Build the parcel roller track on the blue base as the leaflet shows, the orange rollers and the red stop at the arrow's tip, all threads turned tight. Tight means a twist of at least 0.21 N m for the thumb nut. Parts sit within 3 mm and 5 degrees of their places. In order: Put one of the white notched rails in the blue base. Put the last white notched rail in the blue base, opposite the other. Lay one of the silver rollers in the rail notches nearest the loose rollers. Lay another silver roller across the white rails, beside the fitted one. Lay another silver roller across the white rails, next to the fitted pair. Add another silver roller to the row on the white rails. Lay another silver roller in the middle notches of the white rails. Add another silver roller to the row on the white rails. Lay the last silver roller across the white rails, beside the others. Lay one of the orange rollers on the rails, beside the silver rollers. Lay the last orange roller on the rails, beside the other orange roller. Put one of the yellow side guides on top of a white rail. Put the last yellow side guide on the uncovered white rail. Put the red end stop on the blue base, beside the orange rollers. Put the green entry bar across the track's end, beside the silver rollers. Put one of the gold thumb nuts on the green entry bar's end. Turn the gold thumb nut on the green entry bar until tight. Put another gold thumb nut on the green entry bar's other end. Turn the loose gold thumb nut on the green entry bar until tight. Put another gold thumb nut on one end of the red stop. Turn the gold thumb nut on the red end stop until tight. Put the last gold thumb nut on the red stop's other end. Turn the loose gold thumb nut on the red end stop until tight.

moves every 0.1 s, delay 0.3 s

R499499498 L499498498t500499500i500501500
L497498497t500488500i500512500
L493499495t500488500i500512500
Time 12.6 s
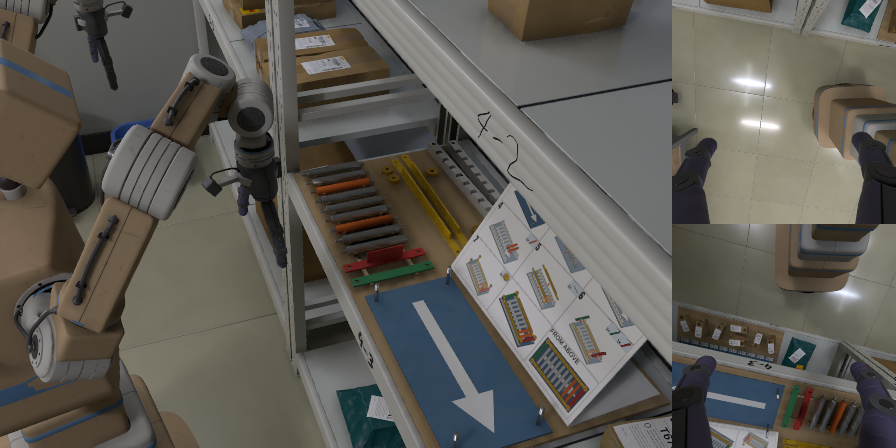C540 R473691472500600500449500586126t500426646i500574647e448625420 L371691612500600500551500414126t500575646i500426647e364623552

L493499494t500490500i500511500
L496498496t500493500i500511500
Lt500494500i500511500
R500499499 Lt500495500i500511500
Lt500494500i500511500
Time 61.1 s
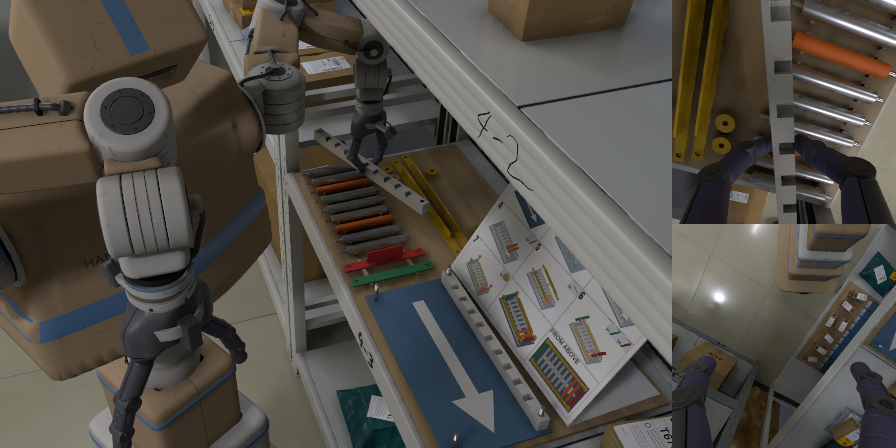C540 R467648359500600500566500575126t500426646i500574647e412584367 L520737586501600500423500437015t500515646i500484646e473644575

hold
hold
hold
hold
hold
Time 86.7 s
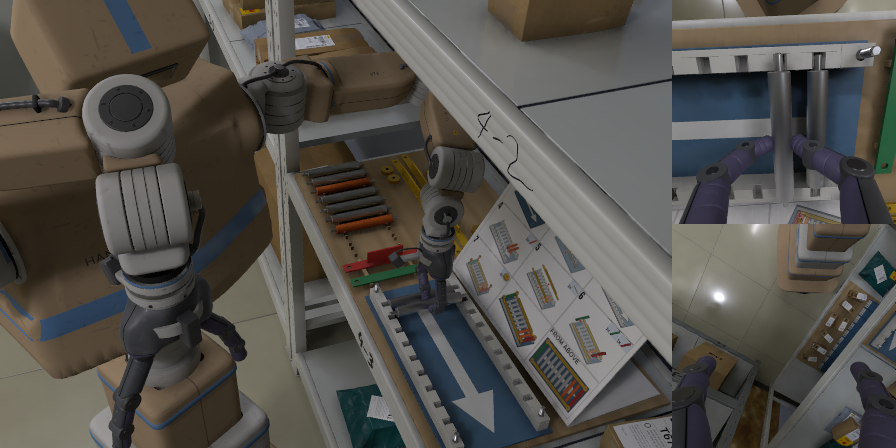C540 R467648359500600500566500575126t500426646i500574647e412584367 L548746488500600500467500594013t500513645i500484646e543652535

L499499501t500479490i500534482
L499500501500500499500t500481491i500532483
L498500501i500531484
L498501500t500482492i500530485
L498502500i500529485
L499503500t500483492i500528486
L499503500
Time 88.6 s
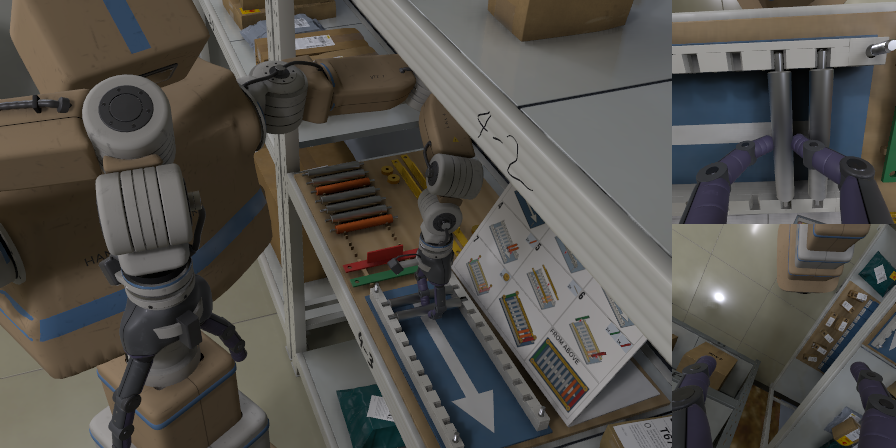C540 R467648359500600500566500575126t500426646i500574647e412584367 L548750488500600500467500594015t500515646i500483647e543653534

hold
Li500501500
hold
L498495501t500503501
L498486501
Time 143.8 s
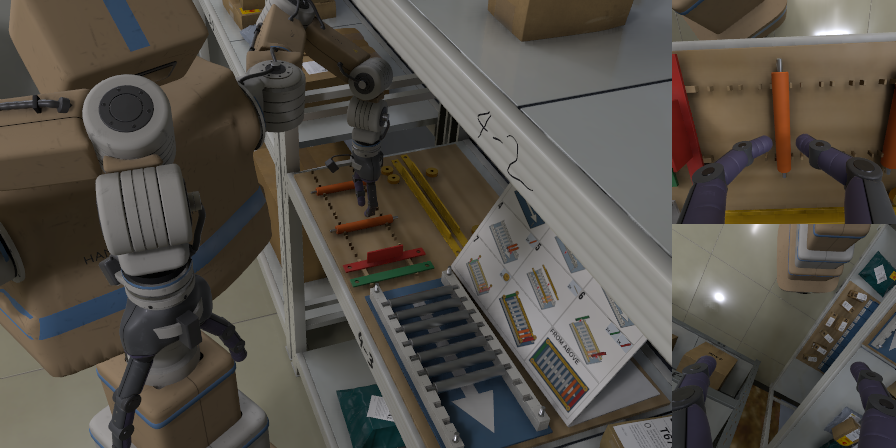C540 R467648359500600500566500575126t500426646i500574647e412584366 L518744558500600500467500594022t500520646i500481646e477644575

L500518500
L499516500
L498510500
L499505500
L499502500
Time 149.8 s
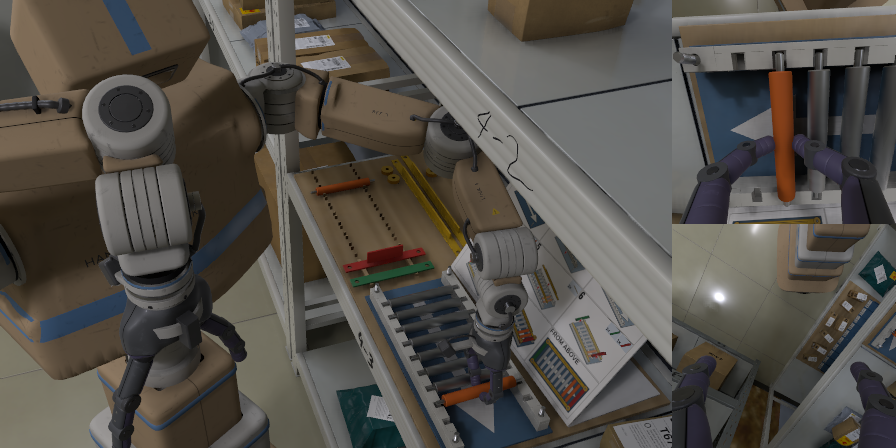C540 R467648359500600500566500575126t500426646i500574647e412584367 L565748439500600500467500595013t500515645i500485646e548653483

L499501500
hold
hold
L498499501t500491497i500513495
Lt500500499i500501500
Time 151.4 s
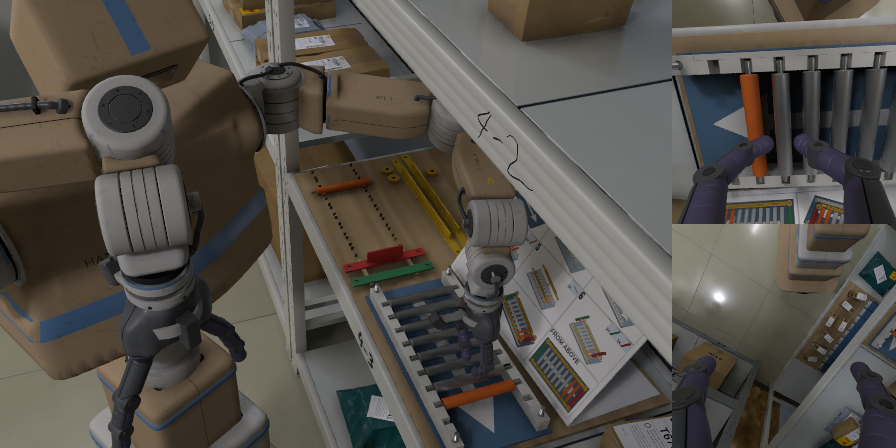C540 R467648359500600500566500575126t500426646i500574647e412584367 L560740453501600499467501595020t500519646i500482646e551648501

L475499563
L475499562
L475499564i500499500
L475499564
L475499563
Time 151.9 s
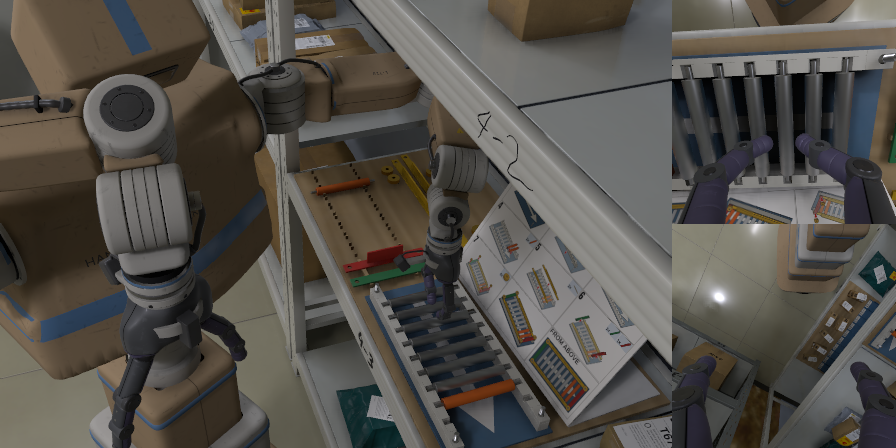C540 R467648359500600500566500575126t500426646i500574647e412584367 L547740486501600499467501595022t500520646i500482647e544648534

L475499563
L476500562e441497546
L476500562e434498540
L475501563e431496533
L475501562501500500500e434495524
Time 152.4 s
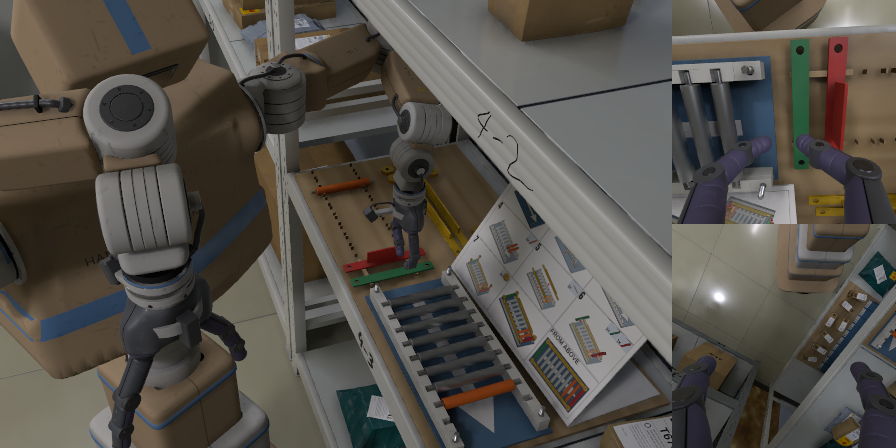C540 R467648359500600500566500575126t500426646i500574647e412584367 L534740519500600499468501595023t500520646i500481647e517647564

L475502564e435492516
L476502561e444494508
L476502562
L476502562e464484500
L477501559e483473498
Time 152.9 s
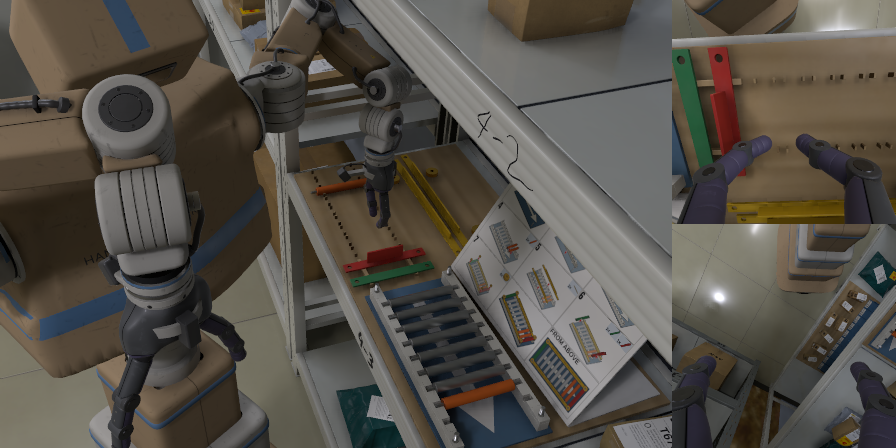C540 R467648359500600500566500575126t500426646i500574647e412584367 L522742552500600499467501595023t500520646i500481647e482644575

L479501553e497471497
L481501548e505476497
L485500539e505486498
L488499531e502495499
L490499522
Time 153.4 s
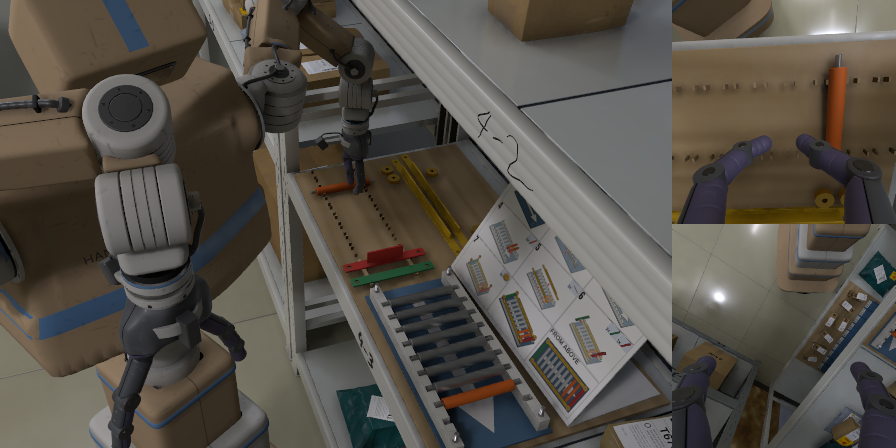C540 R467648359500600500566500575126t500426646i500574647e412584367 L510744582500600499468500595023t500520646i500481647e474633574

L493499514
L496499507
L498499503
hold
hold
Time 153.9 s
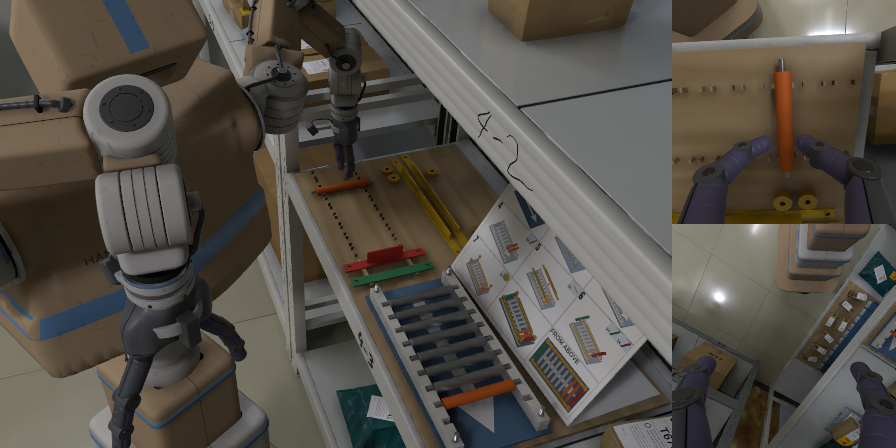C540 R467648359500600500566500575126t500426646i500574647e412584367 L506744593500600500468500595023t500520646i500481647e474632574

hold
hold
L499499499
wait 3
L499502499
L499507499
L499513499
L499517499
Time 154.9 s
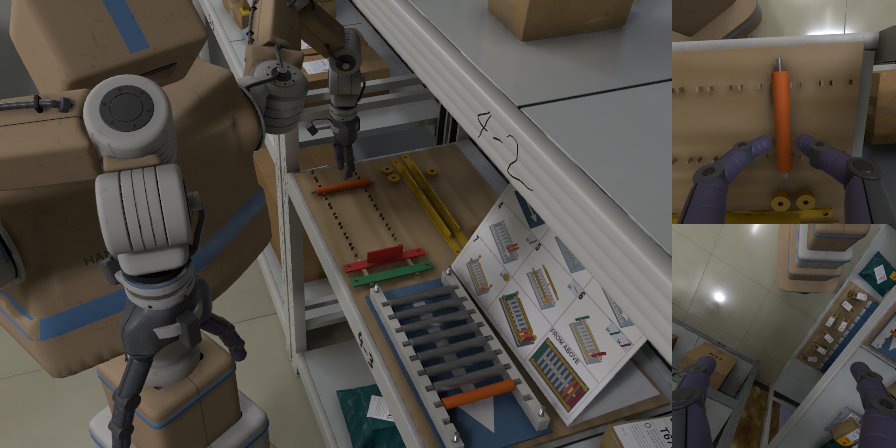C540 R467648359500600500566500575126t500426646i500574647e412584367 L506745592500600500467500595023t500520646i500481647e474632574

L499517499
L499514500
L498508500
L499504500
hold
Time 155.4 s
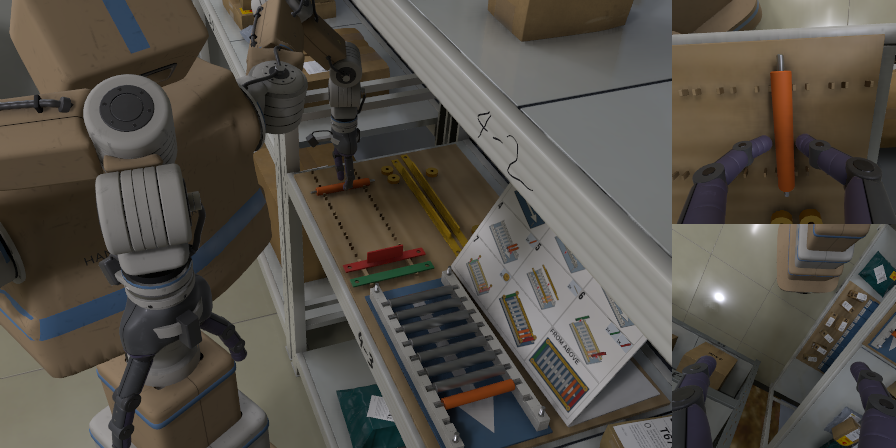C540 R467648359500600500566500575126t500426646i500574647e412584367 L506753592500600500467500595023t500520646i500481647e476639575

hold
L499498500500499500500
hold
hold
Lt500495500i500506500
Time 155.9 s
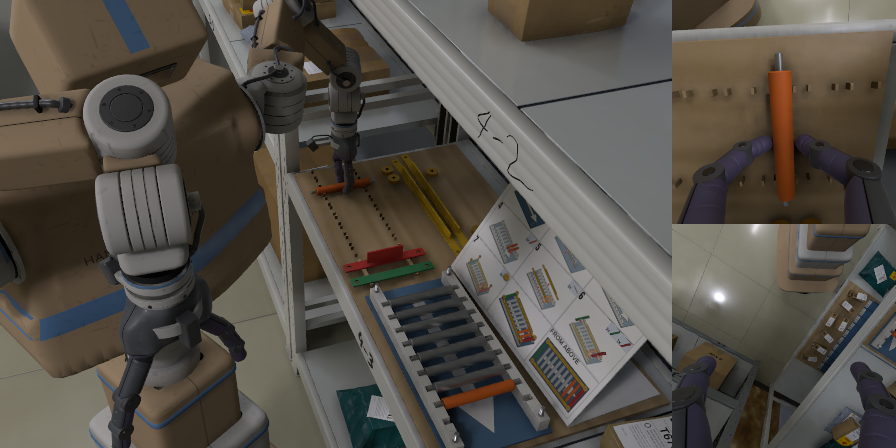C540 R467648359500600500566500575126t500426646i500574647e412584367 L506754592500600500467500594023t500520646i500481647e476640575

hold
Lt500495500i500506500
Lt500496498i500508497
Lt500486493i500522489
Lt500477488i500534480
Lt500475487i500536478
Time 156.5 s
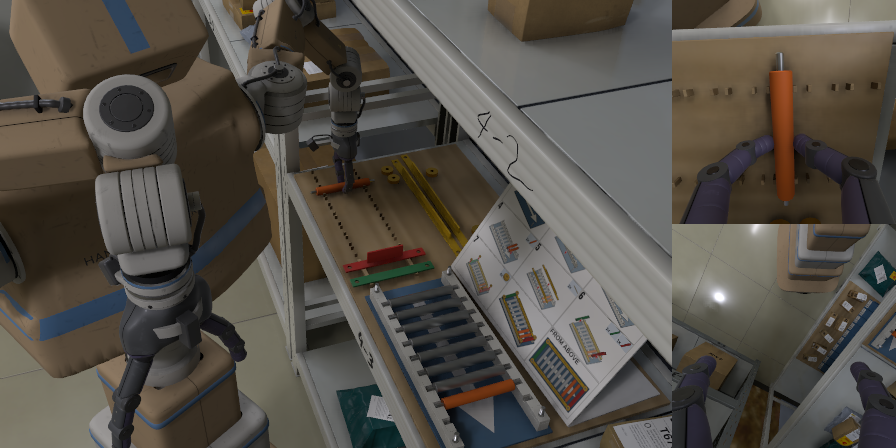C540 R467648359500600500566500575126t500426646i500574647e412584367 L506754592500600500467500594016t500516646i500483648e476640575

Lt500475487i500536478
L499497499
L499491499
L499484497
L502478489
L507476476
L514482460
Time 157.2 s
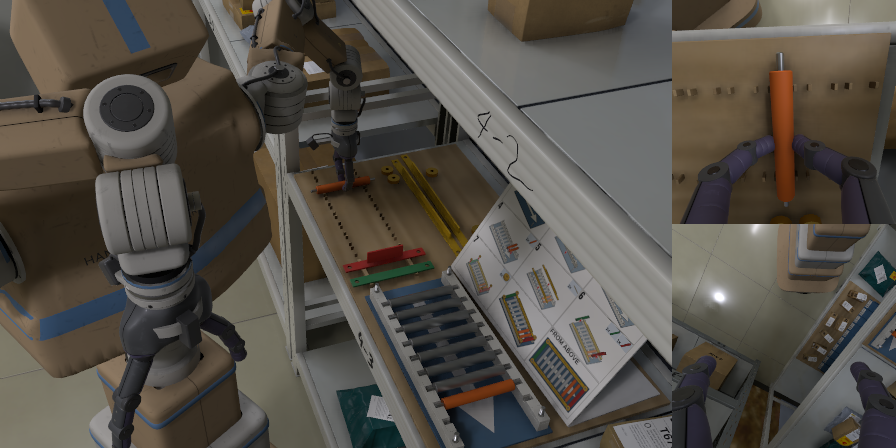C540 R467648359500600500566500575126t500426646i500574647e412584367 L506752592500600500467500594013t500515645i500485646e476639575

L519489446
L522493438e519503500
L523494438e526507500
L523493437e533509499
L521493438
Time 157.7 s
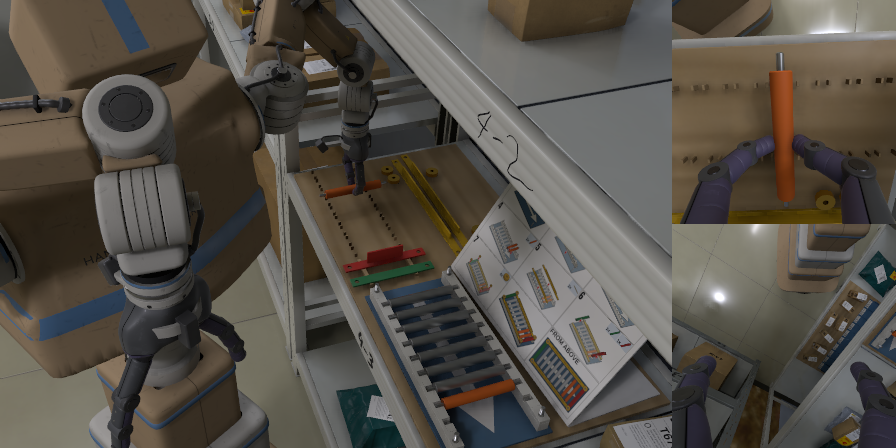C540 R467648359500600500566500575126t500426646i500574647e412584367 L514744570500600501467499594013t500515645i500485646e479632574

L522493437
L522494437
L521494438
L521495437
L522496437
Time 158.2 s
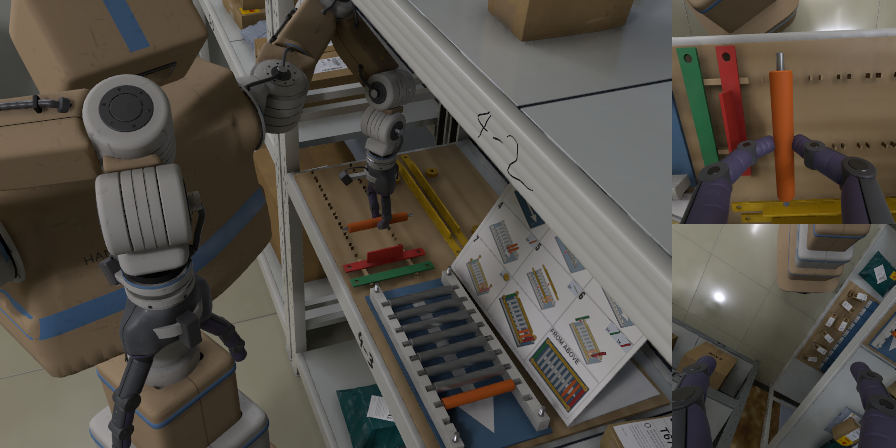C540 R467648359500600500566500575126t500426646i500574647e412584366 L527741537500600501467499594013t500515645i500485646e502637571

L521496439
L521497438
L521498437
L522498436e540513440
L521498436e534503437
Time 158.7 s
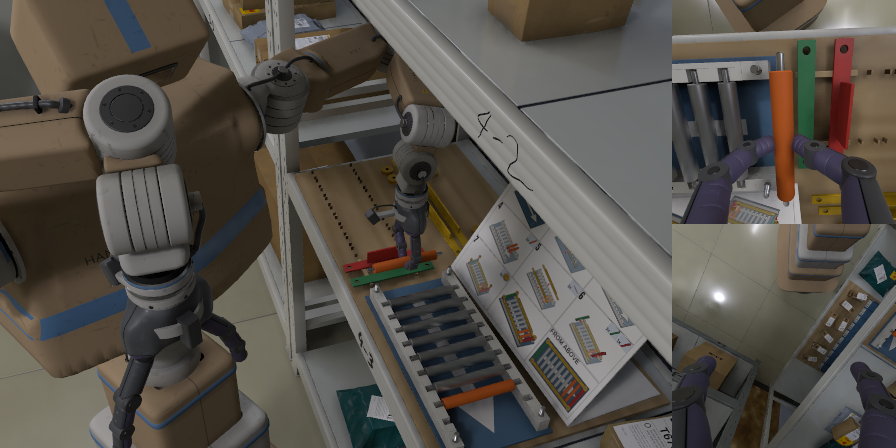C540 R467648359500600500566500575126t500426646i500574647e412584366 L540740504500600500467500594013t500515645i500485646e532648551

L521497438e527493437
L521497439e520489437
L523497438e514493434
L522498438
L520499440e501499437
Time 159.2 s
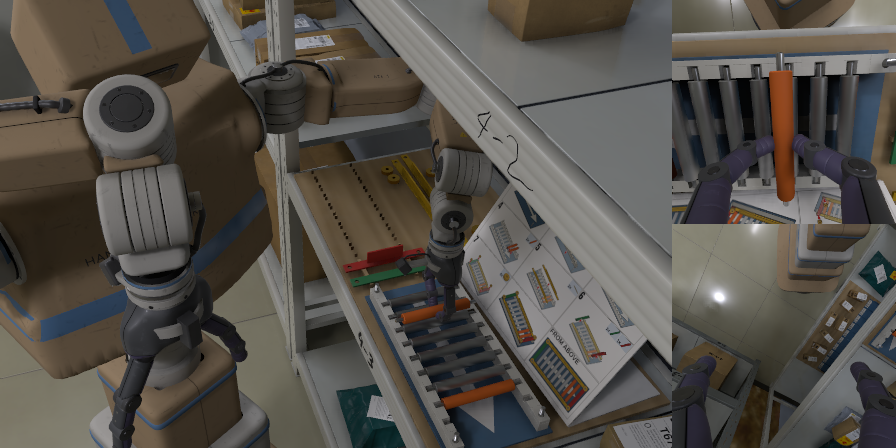C540 R467648359500600500566500575126t500426646i500574647e412584367 L552740471499600500466499594013t500515645i500485646e549649519

L518499444e496497438
L517500450e491497442
L514503458e487504450
L511508469
L506513480
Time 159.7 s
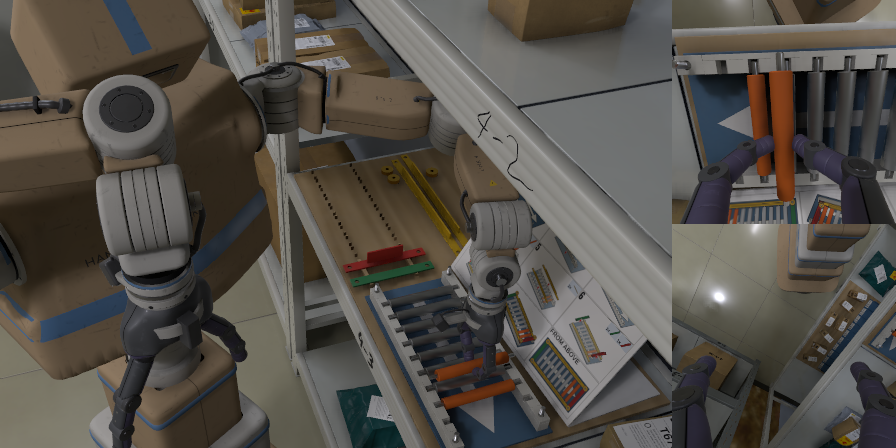C540 R467648359500600500566500575126t500426646i500574647e412584367 L564740441499600501466499594013t500515645i500485646e549647486

L502513490
L500509497
L499504501
hold
L498499501
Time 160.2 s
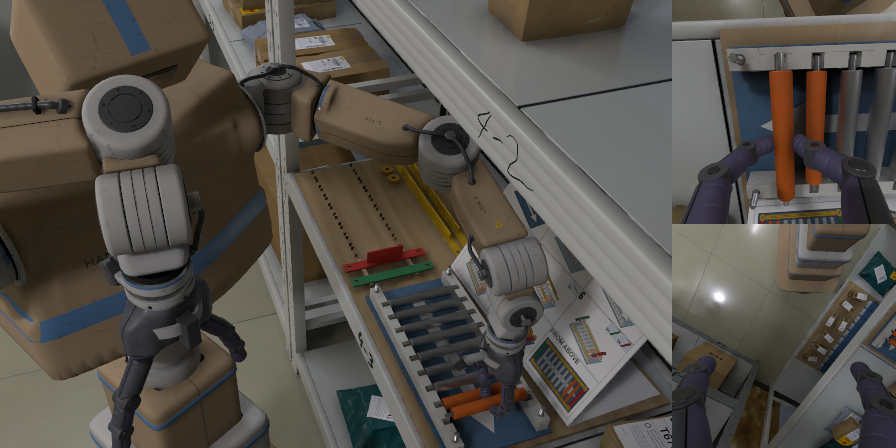C540 R467648359500600500566500575126t500426646i500574647e412584367 L568746430499600500467499594013t500515645i500485646e544652472

hold
Lt500477488i500535479
L498499501t500479490i500533482
L498500502t500480490i500531483
L498500502t500481491i500530484
L499501501t500482492i500529485
L499502501i500528486
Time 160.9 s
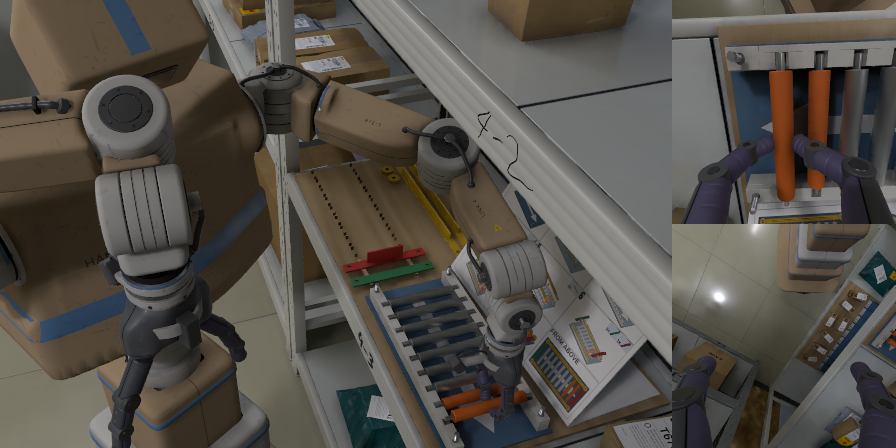C540 R467648359500600500566500575126t500426646i500574647e412584367 L568747430500600500467500594013t500515645i500485646e544652473

L498503501
L498502500
L498502500t500483492i500527486
L498502501
L498503501i500526487
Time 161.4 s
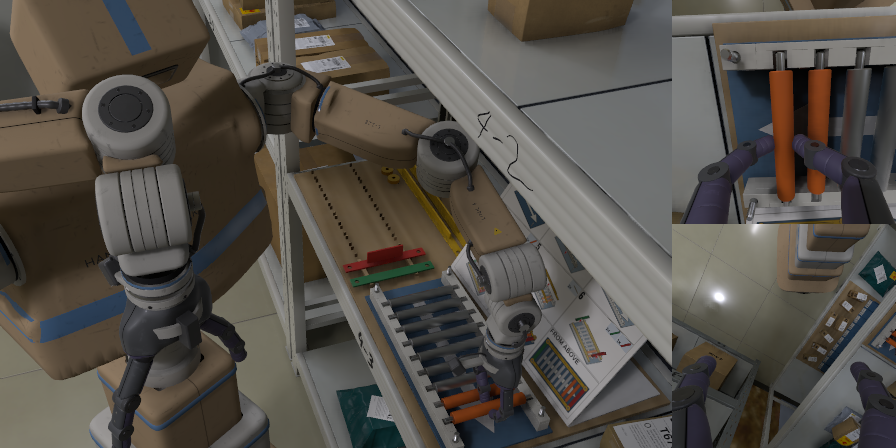C540 R467648359500600500566500575126t500426646i500574647e412584367 L568749430500600500467500594013t500515645i500485646e544654472

hold
hold
L499498501
hold
hold
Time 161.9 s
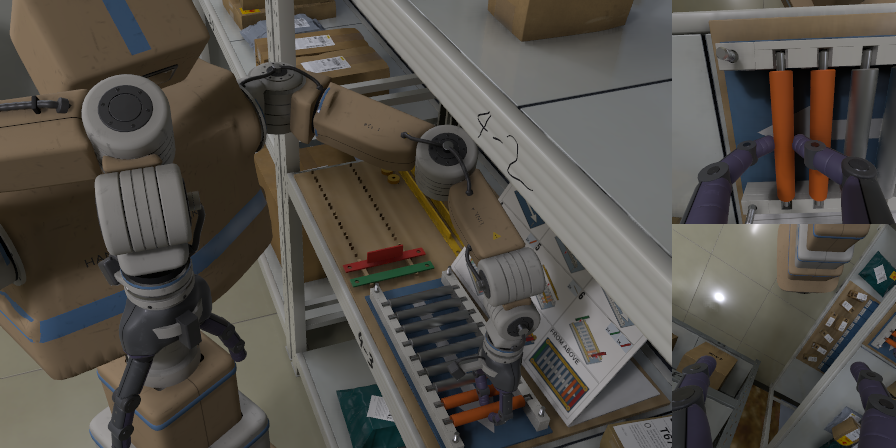C540 R467648359500600500566500575126t500426646i500574647e412584367 L568750430500600500467500594013t500515645i500485646e544655472

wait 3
Lt500491497i500514495
Lt500501500i500501500
Lt500502500i500498500
L498499501t500502500i500498500
hold
Lt500501500
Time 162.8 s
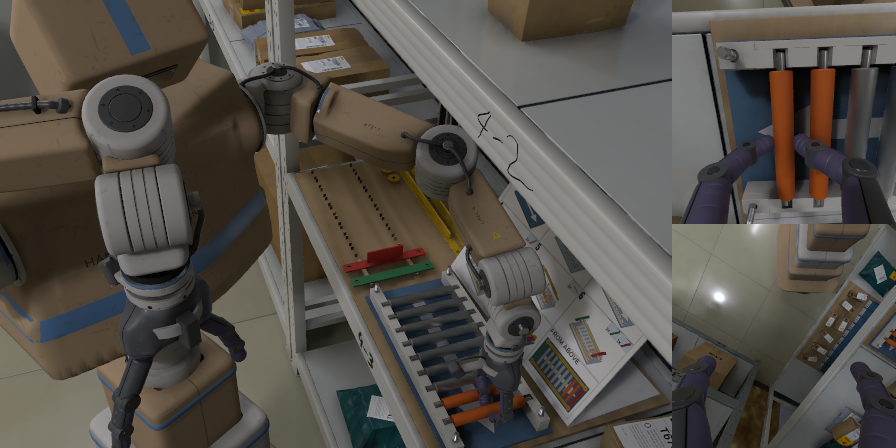C540 R467648359500600500566500575126t500426646i500574647e412584367 L568750430500600500467500594017t500517646i500483647e544655472

L498494502
L498485503t500502500
L498477511500503499500
L497474524500507500500i500499499
L496480541500512500500i500499500
